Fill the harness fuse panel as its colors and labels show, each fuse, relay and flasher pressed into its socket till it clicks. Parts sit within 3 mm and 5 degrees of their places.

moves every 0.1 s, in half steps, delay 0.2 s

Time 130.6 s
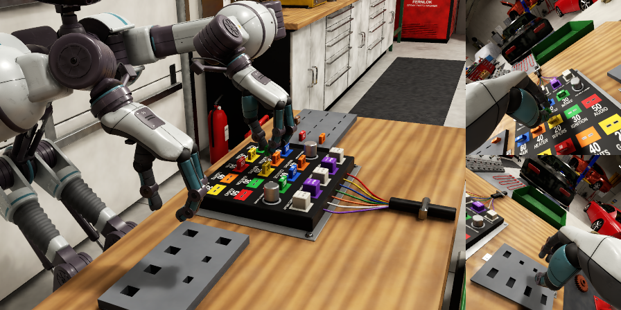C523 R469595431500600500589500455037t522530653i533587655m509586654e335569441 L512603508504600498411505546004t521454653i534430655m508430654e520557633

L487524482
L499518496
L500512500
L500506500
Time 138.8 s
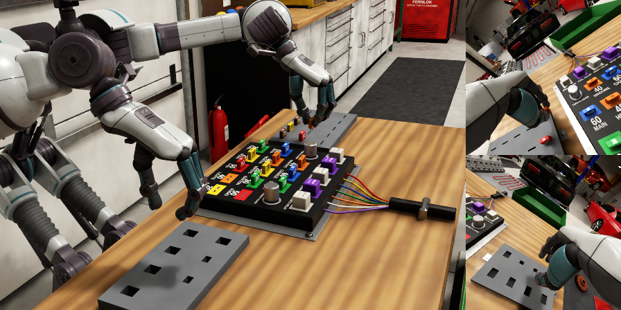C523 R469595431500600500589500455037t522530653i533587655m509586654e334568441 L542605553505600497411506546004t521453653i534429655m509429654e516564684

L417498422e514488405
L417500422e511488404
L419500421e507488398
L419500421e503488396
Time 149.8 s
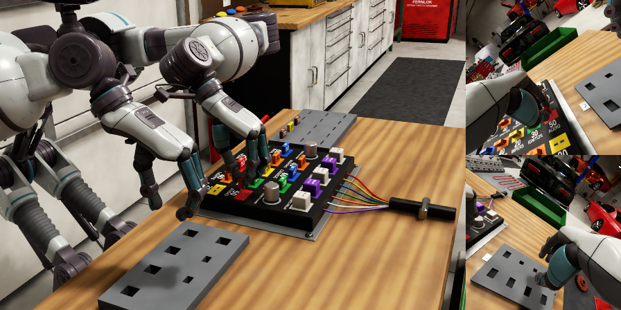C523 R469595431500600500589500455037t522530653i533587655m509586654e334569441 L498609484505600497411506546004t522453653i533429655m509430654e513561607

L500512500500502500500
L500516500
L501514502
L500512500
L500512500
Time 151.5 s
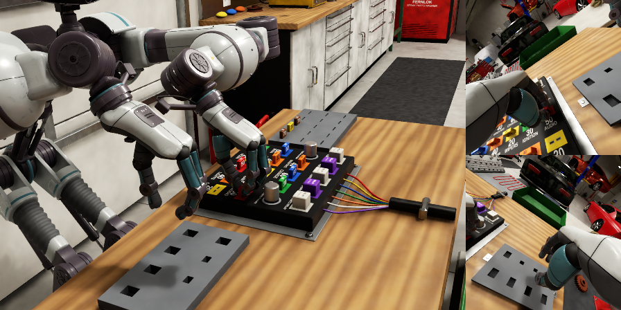C523 R469594432500600500590500455037t522530653i533587655m509586654e335569441 L498615484505600496412506546002t522453652i535430654m510430654e514564607

hold
hold
hold
hold
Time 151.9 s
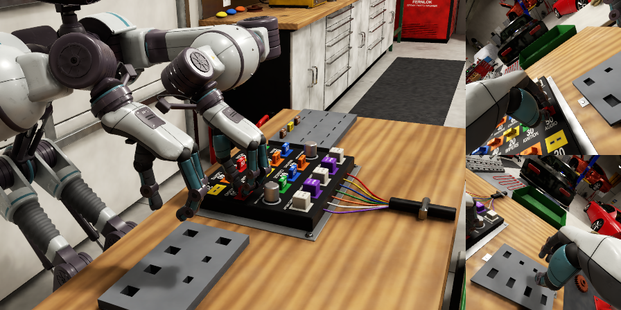C523 R469595431500600500590500455037t522530653i533587655m509586654e335569441 L498615485505600497411506546002t522453653i535430654m511430654e514564607

L500502497t502480493i497509497m498509496
L500500497t500499500i500501500m500501500
L500498497t500501500i500499500m500499500
L500494500
L502484506t500500499i500499499m500499499
L505472521m500499499
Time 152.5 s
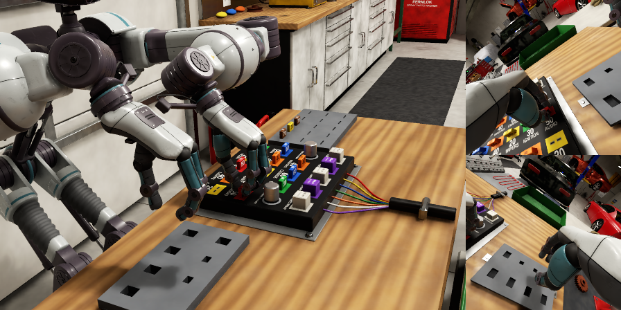C523 R469595431500600500589500455037t522530653i533587655m509586654e334569441 L498614484505600497412506546006t522455653i535429655m511429655e514564607

L518472554t500504500i500495500m500495500e515484551
L530480587i499495500m499496500e524484587
L539492606i499497501e528496609
L541496612m498499500e524504614
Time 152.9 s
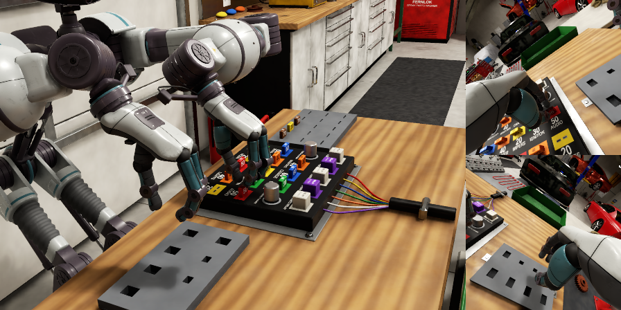C523 R469595431500600500589500455037t522530653i533587655m509586654e334569441 L499610489505600497412506546008t522456653i535427654m511427654e515562612

L539502613t499501500e520506617
L539502613e514508619
L539500613e506504620
L539500613e500506622
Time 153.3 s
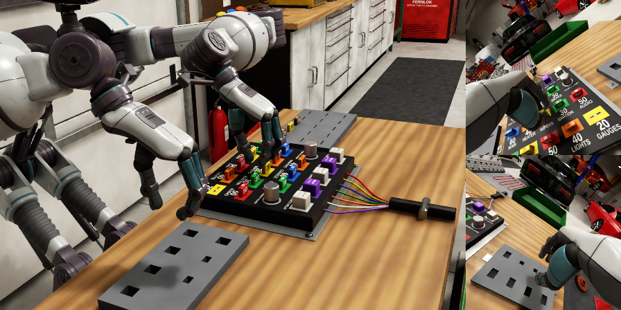C523 R469595432500600500590500455037t522530653i533587655m509586654e334569441 L507609511505600497412506546015t522459653i534424655m509424654e520562635

L539500613e494506624
L539500613501498502500e488510626
L539500613e482512623
L538500611e475512621
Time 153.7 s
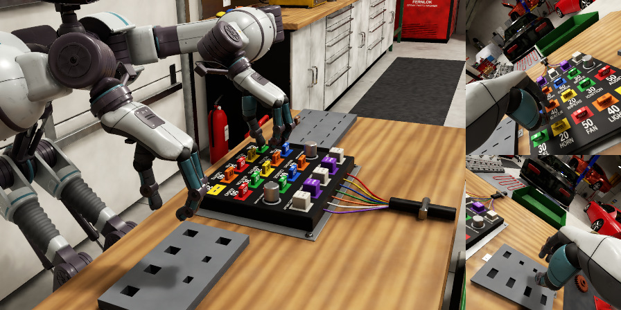C523 R469595431500600500590500455037t522530653i533587655m509586654e334569441 L515609534505600497412506546015t521460653i534424655m509424654e521563660

L538500611501500502500e467510624
L538500611e460514621
L539502613e453514622
L538502611e448516618
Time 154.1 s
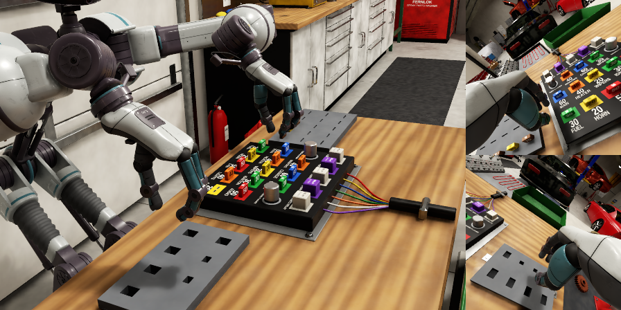C523 R469595431500600500590500455037t522530653i533587655m509586654e334569441 L523609556505600497411506546015t521460653i534424655m509424654e516565686

L536504603e447516604
L531508589e450512587
L522510561
L512516536
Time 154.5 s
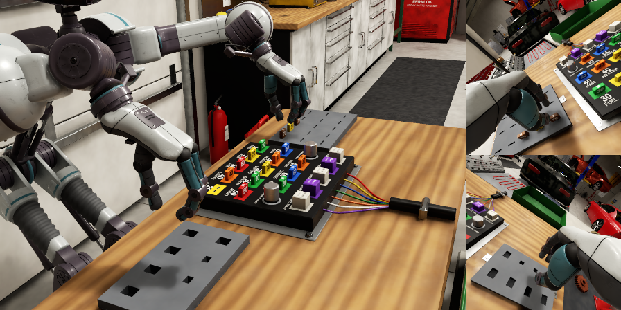C523 R469595432500600500590500455037t522530653i533587655m509586654e335570441 L531610579505600497411506546015t521460653i534424655m509424654e506569709

L505518514
L501512502
L500506497
hold
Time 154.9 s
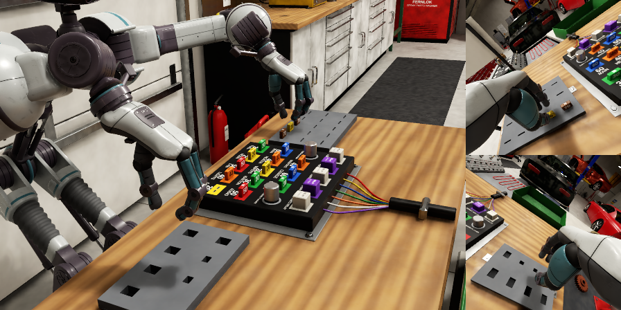C523 R469595431500600500589500455037t522530653i533587655m509586654e334569441 L534612588505600497411505546015t521460653i534424655m509424654e500570718

hold
hold
hold
L500512500
L500524500
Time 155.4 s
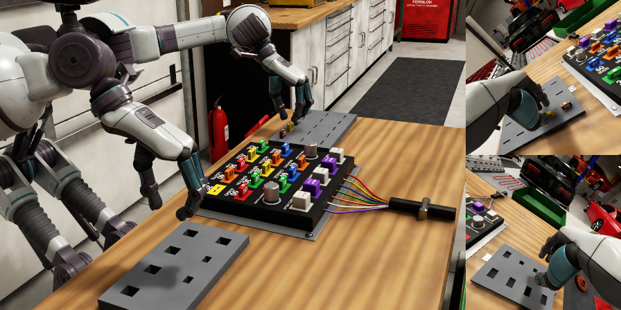C523 R469595431500600500589500455037t522530653i533587655m509586654e334569441 L534613588505600497411505546015t521460653i534424655m509424654e500571718

L501530502
L501524502t500499500i500503499m500501500
L498516501t500496500i500506499m500504500
L500508500i500506500
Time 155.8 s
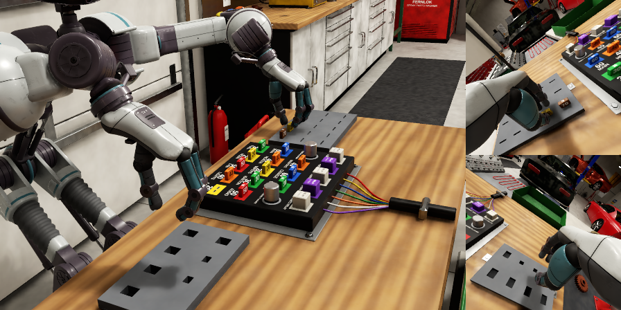C523 R469595431500600500589500455037t522530653i533587655m509586654e334569441 L534617588505600497411505546015t521460653i534424655m509424654e500572718

Lt500496500m500504500
L500498500t500496500i499504500m500504500
L500482500t500501500i499501500m500505500
L498462497t500497499i499503499m500501499
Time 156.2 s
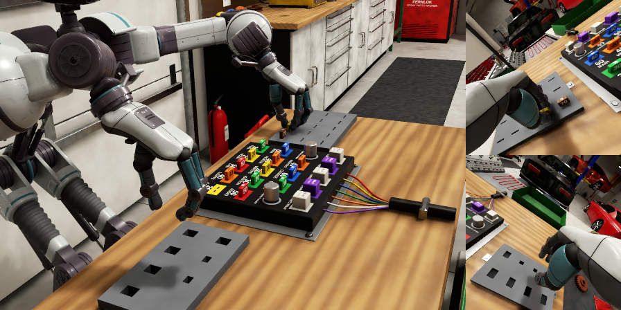C523 R469595431500600500589500455037t522530653i533587655m509586654e334569441 L534619588505600497411505546007t521456653i534430655m509428654e500573718

L490438480t501490497i499505498m499502498
L479428458t502483494i499507497m499504497e528470457
L466442431i499507497e542468432
L456464411t502485495i499508497m500507497e549468409
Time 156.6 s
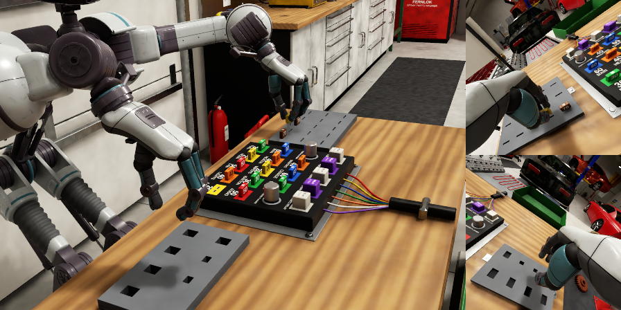C523 R469595432500600500589500455037t522530653i533587655m509586654e334569441 L533610586505600497411506546005t521456653i533431655m509429654e501571717

L448486399e553478394
L447496398e549480384
L447502398e543480383
L448498396
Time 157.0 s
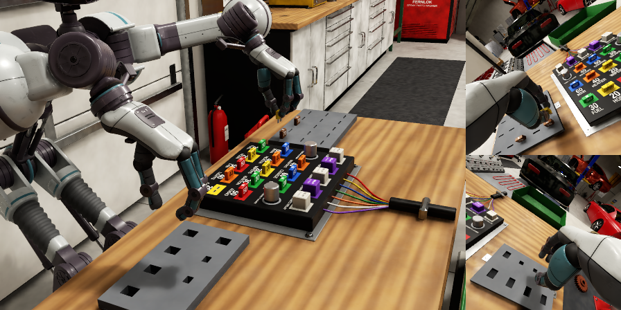C523 R469595431500600500589500455037t522530653i533587655m509586654e334569441 L524603568504600497411505546004t521454652i534431654m509429654e510565700

L447500398
L447500398e525488379
L447500398e518482380
L448500396e510480376
